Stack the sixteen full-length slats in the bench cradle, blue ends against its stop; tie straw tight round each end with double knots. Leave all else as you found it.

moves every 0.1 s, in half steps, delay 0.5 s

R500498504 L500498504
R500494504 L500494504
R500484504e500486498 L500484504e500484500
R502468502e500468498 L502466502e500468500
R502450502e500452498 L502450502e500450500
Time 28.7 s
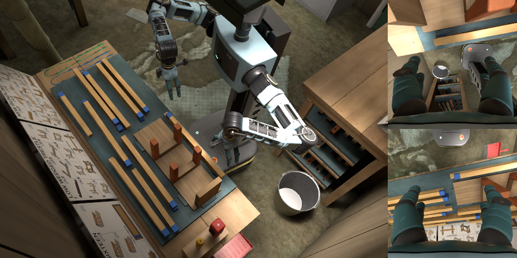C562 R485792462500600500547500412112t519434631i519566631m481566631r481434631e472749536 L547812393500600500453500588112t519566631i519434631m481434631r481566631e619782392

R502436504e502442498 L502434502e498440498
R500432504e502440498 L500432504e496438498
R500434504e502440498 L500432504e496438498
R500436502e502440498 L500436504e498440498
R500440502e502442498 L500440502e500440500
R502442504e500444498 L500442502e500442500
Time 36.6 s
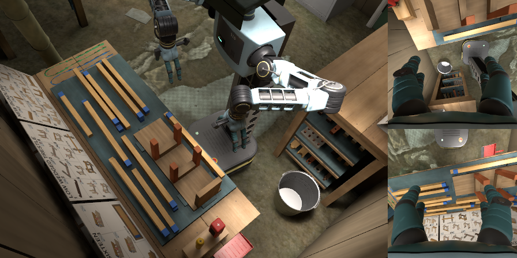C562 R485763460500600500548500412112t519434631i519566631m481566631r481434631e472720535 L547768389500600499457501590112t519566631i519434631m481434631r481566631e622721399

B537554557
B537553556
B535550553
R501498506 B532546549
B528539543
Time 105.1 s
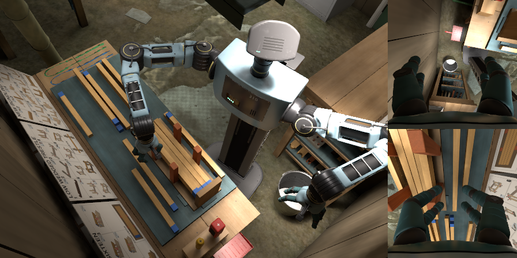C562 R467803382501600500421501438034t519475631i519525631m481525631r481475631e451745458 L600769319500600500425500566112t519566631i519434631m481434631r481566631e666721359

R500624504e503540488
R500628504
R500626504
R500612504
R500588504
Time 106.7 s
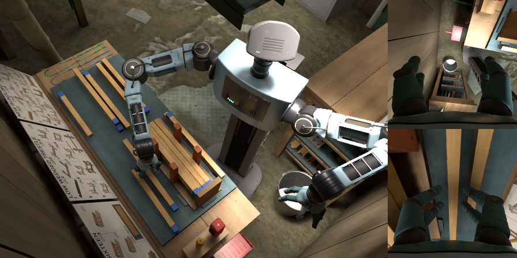C562 R465842381500600500421500439034t519475631i519525631m481525631r481475631e453760453 L601769319500600500425500566112t519566631i519434631m481434631r481566631e666722360

R500520502
R500510504
hold
hold
R500500502
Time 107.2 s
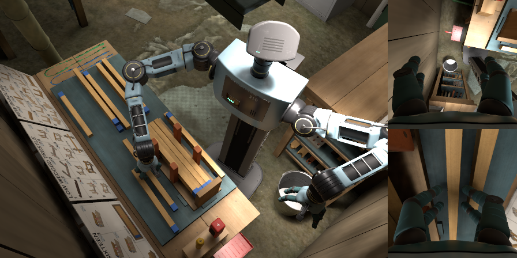C562 R465847381500600500421500439034t519475631i519525631m481525631r481475631e454762452 L601769319500600500425500566112t519566631i519434631m481434631r481566631e666722359

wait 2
Rt500505500i500496500m500494500r500506500
hold
Rt500505500i500496500m500494500
Rt500505500i500496500m500494500r500506500
Rt500505500i500496501m500499500r500506500
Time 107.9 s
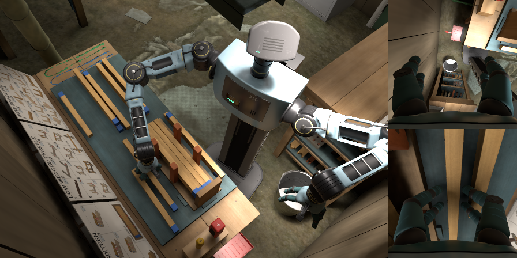C562 R465849382500600500421500439034t519475631i519525631m481525631r481475631e454764451 L601769319500600500425500566112t519566631i519434631m481434631r481566631e666722360

Rt500505500i500496501r500506500
Rt500501500i500499500m500497499r500502499
Rt500504498i500493497m500489497r500508497
Rt500508496i500486494m500482493r500513494
Rt500511496i500483493m500480493r500517493
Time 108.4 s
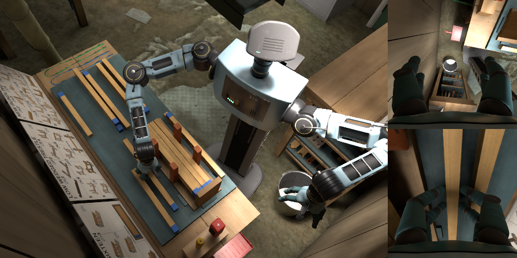C562 R465849381500600500421500439023t519481631i519520631m481519632r481481631e454764451 L601769319500600500425500566112t519566631i519434631m481434631r481566631e666722360

R500496502t500510496r500517493
R500488502m500482493
R500468502
R500440502e493470509
R500410502e491460511
R502384502e490452517
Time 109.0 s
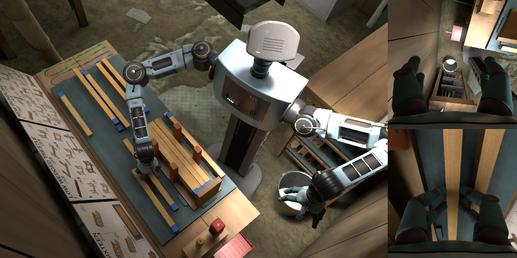C562 R465850381500600500421500439019t519483631i519518631m481518631r481483631e454764451 L600769319500600500425500566112t519566631i519434631m481434631r481566631e666722359

R502366504e491448515
R502358504e492446519
R500356504e495448511
R500358502502500500500e499448506
R500370502
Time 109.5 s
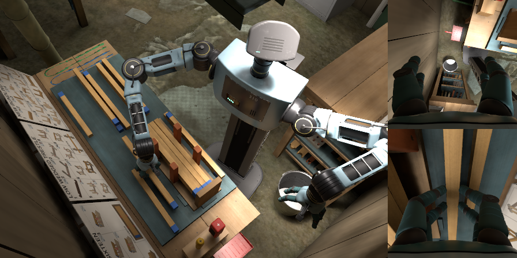C562 R465840381500600499421500439019t519483630i519518631m481518631r481483631e453760453 L601769319500600500425500566112t519566631i519434631m481434631r481566631e666721360

R500392502
R502422504
R502454504
R511478509
R526490517
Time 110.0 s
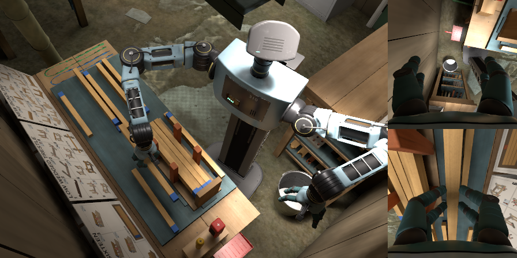C562 R465809381500600499421499439019t519484630i519518631m481518631r481483631e451747457 L601769319500600500425500566112t519566631i519434631m481434631r481566631e666722359

R552496535
R586498555
R614498573500498500500e497498528
R633498585e498496522
R631498583e499492512
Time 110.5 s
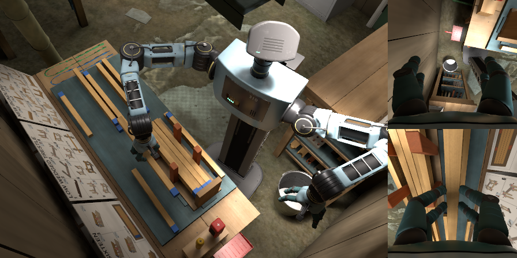C562 R467800382500600500421500439019t519484630i519518631m481518631r481483631e452744458 L601769319500600500425500566112t519566631i519434631m481434631r481566631e666722359

R616500574502498498500e500492502
R586500557502498498500
R554500537
R528502521
R513508511
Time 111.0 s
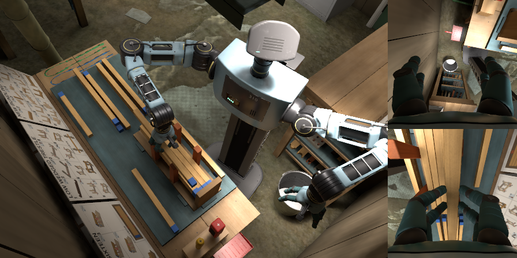C562 R485799393499600499422499438019t519484630i519518631m481518631r481483631e451744462 L601769319500600500425500566112t519566631i519434631m481434631r481566631e666721359

R505516506
R502520504
R500518502
R500512504
hold
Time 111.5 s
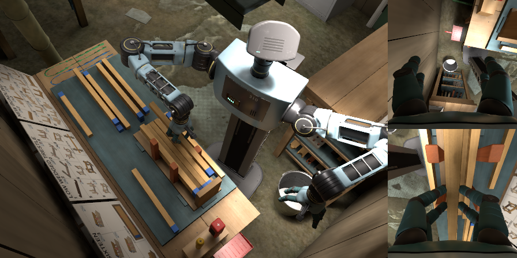C562 R499800402499600500422499437019t519484630i519518631m481518631r481483631e451743462 L601769319500600500425500566112t519566631i519434631m481434631r481566631e666722359

hold
hold
R507518505500498500500
R513540507
R513566507
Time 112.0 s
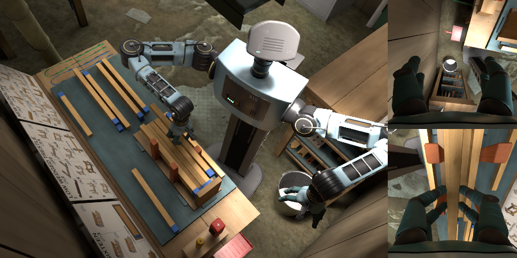C562 R499803402500600500422500437019t519484630i519518631m481518631r481483631e451745462 L601769319500600500425500566112t519566631i519434631m481434631r481566631e666722359

R509582505500498500500
R502590504
R500590504
R500578504
R500564504e501522494
R506544503
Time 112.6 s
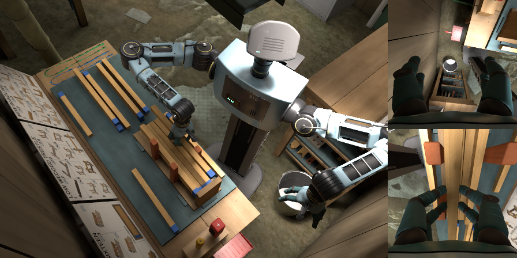C562 R501808403500600500423500437019t519484630i519518631m481518631r481483631e451747461 L601769319500600500425500566112t519566631i519434631m481434631r481566631e666722359

R510530503
R510516501
hold
R504502502
hold
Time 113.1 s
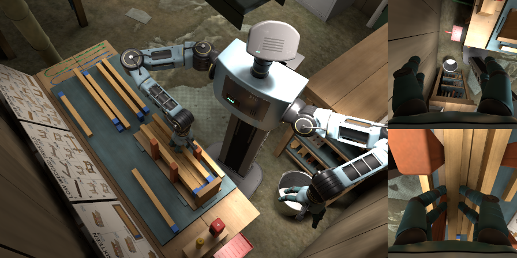C562 R501825403500600501423500436019t519484630i519518631m481518631r481483631e451754459 L601769319500600500425500566112t519566631i519434631m481434631r481566631e666722359

hold
Rt500506498i500488496m500487495r500513495
Rt500502500i500496499m500495499r500505499
R500500504t500499500i500501500m500501500r500499500
Rt500497500i500503500m500503500r500497500
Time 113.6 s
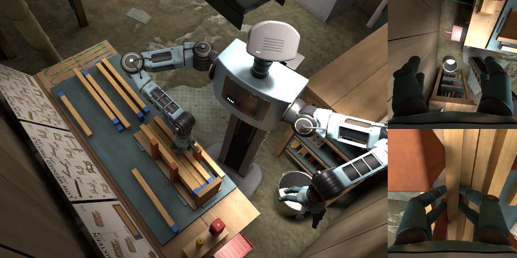C562 R502829403500600500423500436019t519483630i519519631m481518631r481483631e452756457 L600769319500600500425500566112t519566631i519434631m481434631r481566631e666722359

Rt500495500i500505500m500505500r500495500
R500500502t500492500i500507500m500508499r500491499
Rm500506499r500493500
Ri500502500m500503499
R500494502r500499500
R500466502
R500434502
R500410502
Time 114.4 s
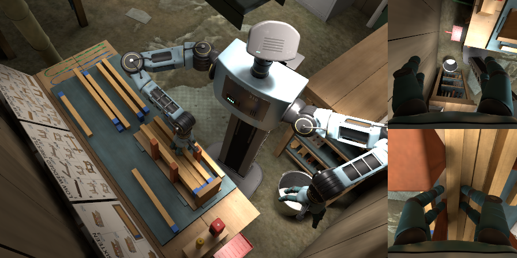C562 R502830403500600500423500436032t519477631i519525631m481525631r481476631e452756457 L601769319500600500425500566112t519566631i519434631m481434631r481566631e666722359

R500400502
R500396504
R500394504e499450508
R500394504
R502400502
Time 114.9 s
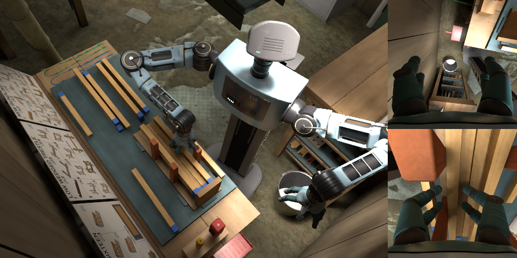C562 R502824403500600500423500436036t519474631i519526631m481526631r481474631e452754458 L601769319500600500425500566112t519566631i519434631m481434631r481566631e666722359

R502428504
R500458504
hold
hold
R500498502
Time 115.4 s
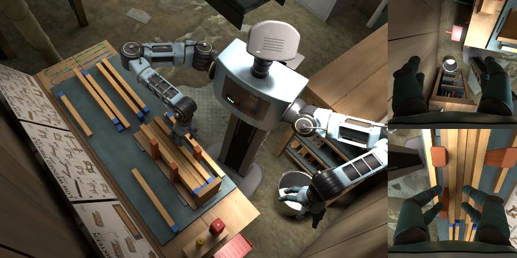C562 R502803403500600500423500436036t519474631i519526631m481526631r481474631e451745460 L601769319500600500425500566112t519566631i519434631m481434631r481566631e666721359

hold
B499496497
B497486490
B494472480
B491459471
B489449464
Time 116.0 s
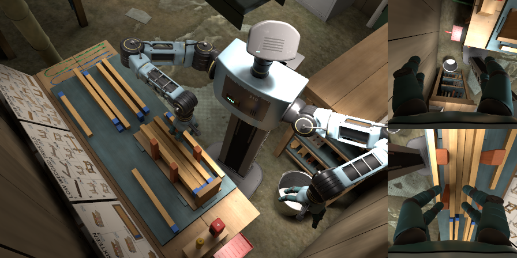C562 R502796403500600500423500436036t519474631i519526631m481526631r481474631e452742460 L601769319500600500425500566112t519566631i519434631m481434631r481566631e666721359

B488443460
B487443459
B488447462
B490456468
B493468477
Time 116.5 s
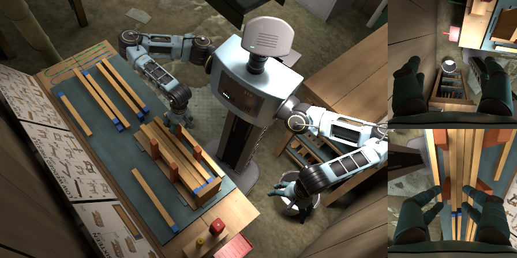C562 R495796415499600501420500440036t519474631i519526631m481526631r481474631e446742476 L588769326500600500428500570112t519566631i519434631m481434631r481566631e654721363

B496482487
hold
hold
hold
hold
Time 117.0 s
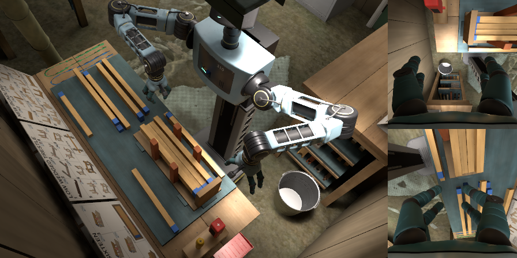C562 R472796452500600500412500452036t519474631i519526631m481526631r481474631e434742516 L552768351500600499439501579112t519566631i519434631m481434631r481566631e625721376

hold
hold
hold
hold
hold
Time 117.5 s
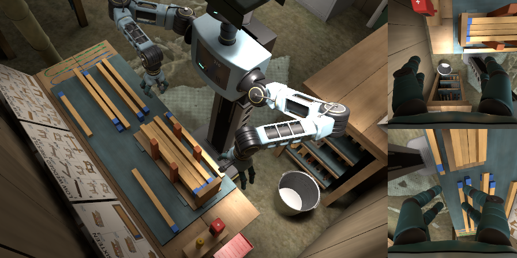C562 R470796456500600501411500454036t519474631i519526631m481526631r481474631e433742523 L548769353500600500440500580112t519566631i519434631m481434631r481566631e620721379

R495500507t500502500i500496499m500497500r500504499
R482502516500498500500t500505499i500491498m500492499r500509498
R450516537500494500500t500502500i500496499m500497500r500504499
R418536559500492500500t500499501i500502501m500501501r500498501
R391568590500488500500t500498501
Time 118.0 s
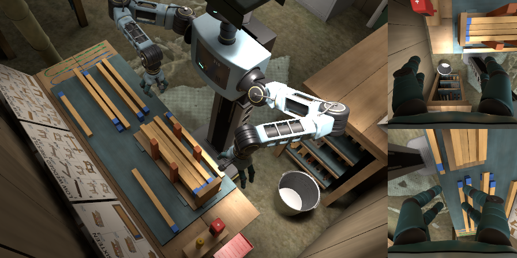C562 R470796457500600500411500454036t519474631i519526631m481526631r481474631e433742523 L548769354500600500441500580112t519566631i519434631m481434631r481566631e620721379

R379596617500486500500i500504501r500496501
R380620641500484502500
R385632651500484502500m500501500
R389634648500484504500
R391628636502484504500
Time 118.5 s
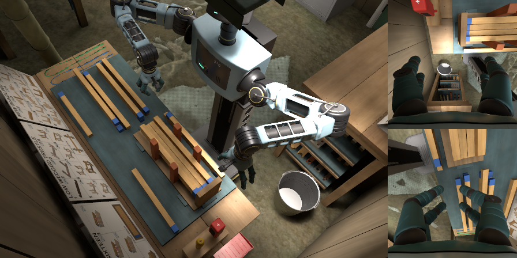C562 R464798460500600500412500452029t519476631i519521630m481522631r481479630e434744531 L548769353500600500440500580112t519566631i519434631m481434631r481566631e620721379

R405606612502486504500
R426580584502490504500
R455548553
R479524528500496502500
hold
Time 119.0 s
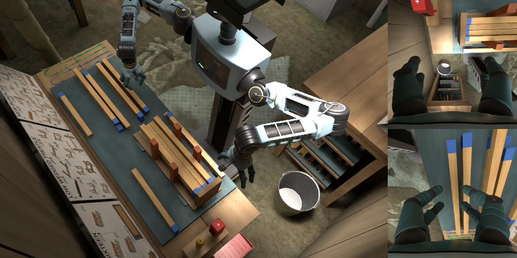C562 R440820485501600499418501443034t519475631i519525631m481525631r481475631e449751560 L548769354500600500440500580112t519566631i519434631m481434631r481566631e620721379

hold
hold
hold
R502512500
R502524500
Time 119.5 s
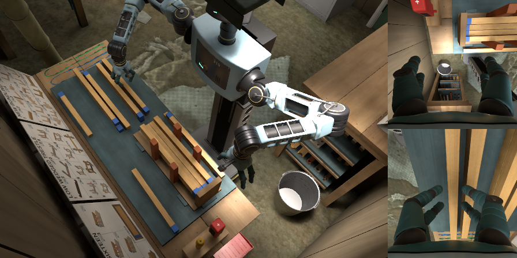C562 R426836501500600500422500438034t519475631i519525631m481525631r481475631e455751566 L548769354500600500441500580112t519566631i519434631m481434631r481566631e620721379

R502532500
R502534500
R500528502
R502520502
hold
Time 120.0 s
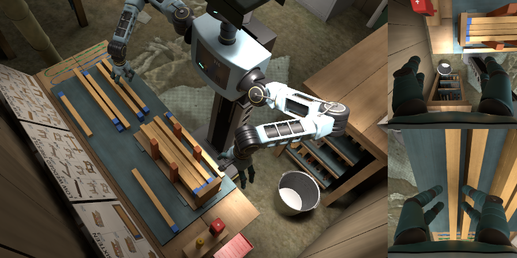C562 R426837501500600500422500437034t519475631i519525631m481525631r481475631e455751566 L548769354500600500441500580112t519566631i519434631m481434631r481566631e620721379

hold
R500502500
hold
hold
Rm500501500
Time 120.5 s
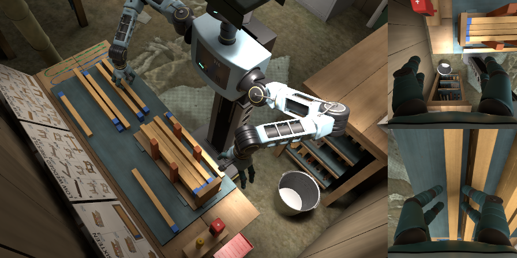C562 R426843501500600500422500437033t519475631i519525631m481525631r481475631e453752564 L548769354500600500441500580112t519566631i519434631m481434631r481566631e620721379

hold
Ri500501501
Rt500505500i500496500m500495500r500505500
Ri500495500
Rt500505500i500495500m500495500r500505500
Rt500505500i500495500m500495500r500505500
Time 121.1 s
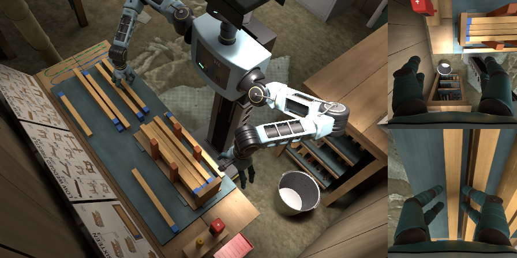C562 R426843501500600500422500437033t519475631i519525631m481525631r481475631e452752563 L548769354500600500441500580112t519566631i519434631m481434631r481566631e620721379

Rt500505500i500495500m500495500r500505500
Rt500505500i500498500m500495500r500505500
Rt500501499i500498499m500498499r500501499
Rt500505498i500491497m500491497r500507497
Rt500509496i500485494m500485494r500513495
Rt500512496i500482493m500482493r500517494
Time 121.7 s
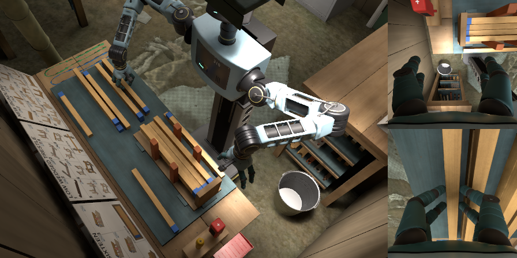C562 R426843501500600500422500437022t519482631i519520631m481520631r481481631e452752563 L548769354500600500440500580112t519566631i519434631m481434631r481566631e620721379

R502496502
R502490502
R504470498
R507444493
R517414474
R535386448
R556370418
R573362390
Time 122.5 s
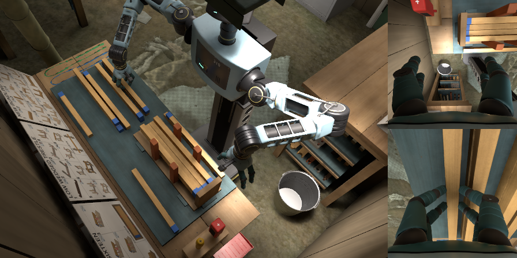C562 R426843501500600500422500437019t519483631i519518631m481518631r481483631e453752564 L548769354500600500441500580112t519566631i519434631m481434631r481566631e620721379

R585364371e427486417 Le500500500
R590370362
R594390360
R596420359
R598450357e436470328
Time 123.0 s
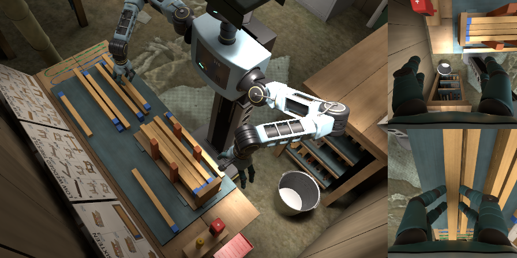C562 R430826494500600500422500438019t519483631i519518631m481518631r481483631e453751564 L548769354500600500440500580112t519566631i519434631m481434631r481566631e620721379

R598474355e453474320
R598488355e473478318
R598494355
R598498355
R598498355
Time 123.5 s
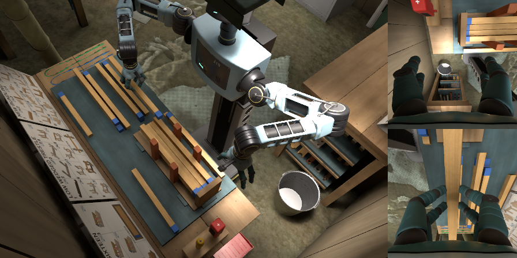C562 R447803467499600500422500438019t519483631i519518631m481518631r481483631e438747543 L548769354500600500441500580112t519566631i519434631m481434631r481566631e620721379

R600500357
R600500357e566498338
R596504359e577496353
R593508366
R580516383
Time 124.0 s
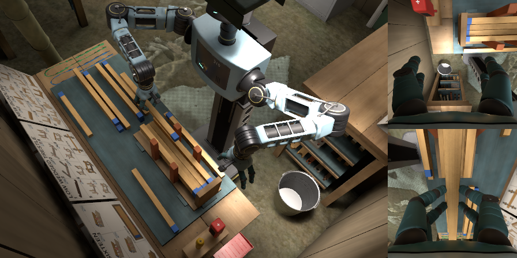C562 R467799435500600501422501438019t519483631i519518631m481518631r481483631e434743499 L548769353500600500441500580112t519566631i519434631m481434631r481566631e620721379

R565520409
R544518441
R523512469
hold
hold
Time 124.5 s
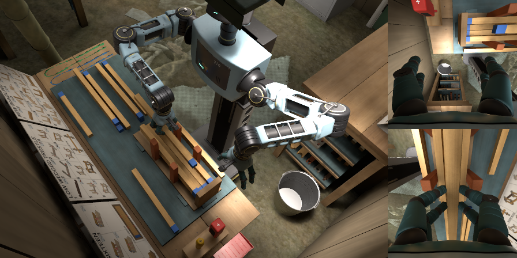C562 R484800409500600502422501437019t519483631i519518631m481518631r481483631e445742474 L548769353500600500441500580112t519566631i519434631m481434631r481566631e620721379

hold
R502498502
R502502502
R500518502
R498538504500498500500
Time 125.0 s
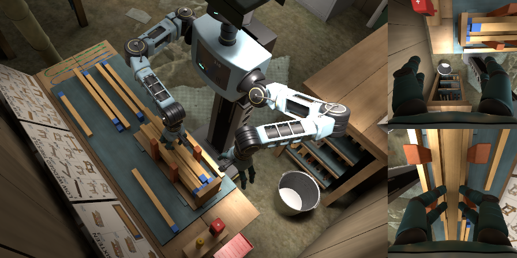C562 R492803396500600501422500437019t519483631i519518631m481518631r481483631e455745463 L548769353500600500441500580112t519566631i519434631m481434631r481566631e620721379

R498564504
R498584504
R500588504
R502580504e508532495
R502562502498500500500e509524493
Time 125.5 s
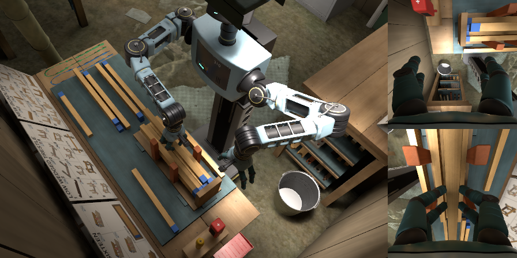C562 R493804396500600500422500437019t519483631i519518631m481518631r481483631e455745463 L548769353500600500440500580112t519566631i519434631m481434631r481566631e620721379

R502544502
R500528498
R500518496
R500510496
R500506498
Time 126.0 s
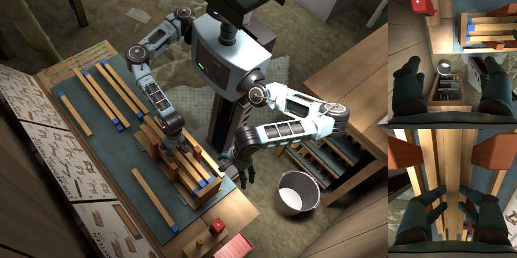C562 R492819396500600501422501437019t519483631i519518631m481518631r481483631e456753462 L548769353500600500441500580112t519566631i519434631m481434631r481566631e620721379

hold
hold
hold
Rt500508497i500488496m500487495r500512495
Rt500503499i500496499m500496499r500504499
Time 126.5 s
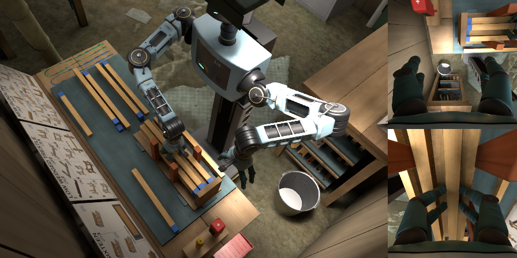C562 R492826395500600500422500437019t519483631i519518631m481518631r481483631e457756461 L548769353500600500441500580112t519566631i519434631m481434631r481566631e620721379

Rt500499500i500501500m500501500r500499500
Rt500497500i500503500m500503500r500497500
Rt500495500i500505500m500505500r500495500
Rt500490500i500509500m500509500r500491500
Rt500492500i500506500m500507500
Rt500495500m500504500r500495500
Rt500499500
hold
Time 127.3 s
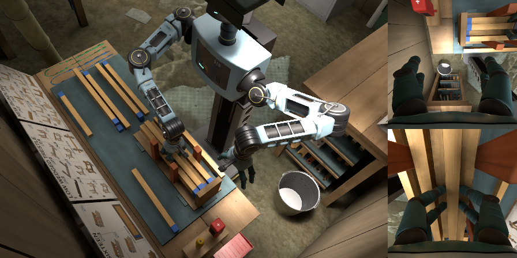C562 R492827395500600500422500437023t519481631i519520631m481520631r481481631e457756461 L548769353500600500441500580112t519566631i519434631m481434631r481566631e620721379

hold
R500494504
R500484504
R500458504
R500430504
R499404506
R491394515
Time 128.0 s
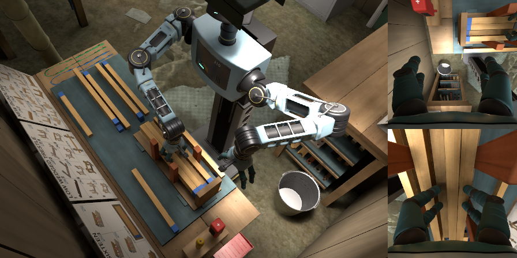C562 R492826395500600500422500437038t519473631i519527631m481527631r481473631e457756461 L548769353500600500441500580112t519566631i519434631m481434631r481566631e620721379

R475404535e467452532
R456424561e451458549
R431450592e430470580
R413474615e419482607
R403490631
